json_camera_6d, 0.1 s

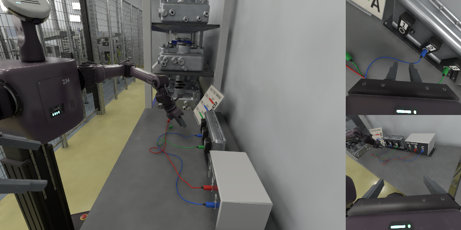R -290 102 390, 58 30 76, 56 53 -64, 110. L 57 57 1070, 51 75 42, 47 17 -87, 31. Base. Camera 1433, 3 -92 -40
{"right": {"position": [-0.290, 0.102, 0.390], "rotation": [0.595, -0.792, -0.137, 0.558, 0.529, -0.639], "gripper": 0.110}, "left": {"position": [0.057, 0.057, 1.070], "rotation": [0.720, -0.641, 0.264, 0.467, 0.168, -0.868], "gripper": 0.031}, "base": [0.000, 0.000, 0.000]}

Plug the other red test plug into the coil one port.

{"right": {"position": [-0.290, 0.102, 0.390], "rotation": [0.596, -0.791, -0.136, 0.558, 0.530, -0.639], "gripper": 0.110}, "left": {"position": [0.042, 0.045, 1.116], "rotation": [0.629, -0.672, 0.392, 0.596, 0.092, -0.798], "gripper": 0.031}, "base": [0.000, 0.000, 0.000]}
